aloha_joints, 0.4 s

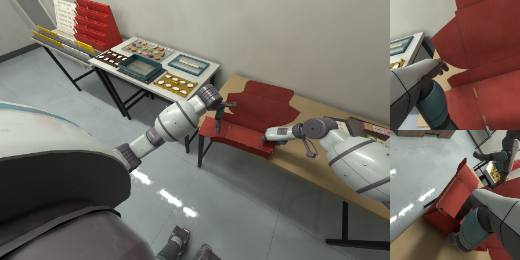R joints 67 41 -72 93 79 -54 -62, 679 -99 47, 30 -7 -95, -15 98 -12, 9, tips 22 40 152, 23 83 154, 9 56 78. L joints 30 27 -21 111 19 -86 50, 651 188 79, -7 -24 -97, -94 -30 14, 119, tips 22 44 130, 30 -159 130, 6 -160 131. Torso joints 534. Base. Camera 131 38 721, 49 30 -82, 52 -85 0
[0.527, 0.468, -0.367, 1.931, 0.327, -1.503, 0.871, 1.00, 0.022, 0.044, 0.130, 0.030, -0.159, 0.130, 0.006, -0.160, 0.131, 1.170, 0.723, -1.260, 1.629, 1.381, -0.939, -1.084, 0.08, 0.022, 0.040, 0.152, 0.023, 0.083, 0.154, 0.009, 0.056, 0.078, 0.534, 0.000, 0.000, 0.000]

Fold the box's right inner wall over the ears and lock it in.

[0.511, 0.422, -0.395, 1.928, 0.244, -1.521, 0.938, 1.00, 0.021, 0.044, 0.129, 0.029, -0.159, 0.131, 0.006, -0.161, 0.132, 1.168, 0.715, -1.266, 1.613, 1.377, -0.939, -1.092, 0.00, 0.025, 0.068, 0.141, 0.027, 0.058, 0.146, 0.009, 0.056, 0.078, 0.533, 0.000, 0.000, -0.001]
